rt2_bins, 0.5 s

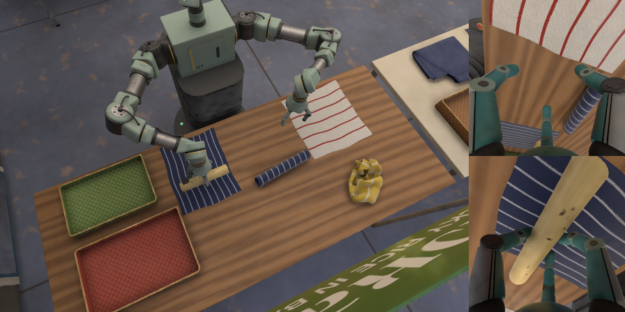R 551 -214 68, 9 0 -100, -100 0 -9, 42, tips 0 -36 147, 19 17 144, -19 17 144. L 463 264 119, 0 0 -100, 65 76 0, 99, tips 0 58 147, 50 -29 147, -50 -29 147. Base. Camera 933 -242 1203, -34 16 -93, 41 91 1

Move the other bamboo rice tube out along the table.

0 77 125 121 129 137 126 205 128 128 128 128 128 128 128 128 128 128 128 128 128 128 128 75 128 128 128 128 128 128 128 128 128 128 128 128
